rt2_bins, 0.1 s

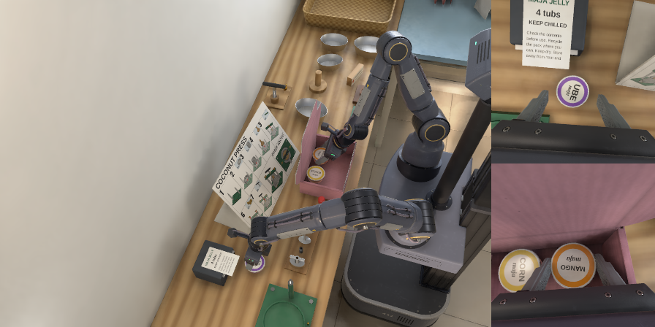R 429 -91 40, 53 0 -85, 0 -100 0, 70. L 535 422 90, 21 0 -98, 0 -100 0, 80. Base. Camera 227 937 1464, 28 -51 -81, -93 -34 -10

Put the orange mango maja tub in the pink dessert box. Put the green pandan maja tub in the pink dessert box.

0 127 128 127 128 128 128 115 128 128 128 128 128 128 69 128 128 128
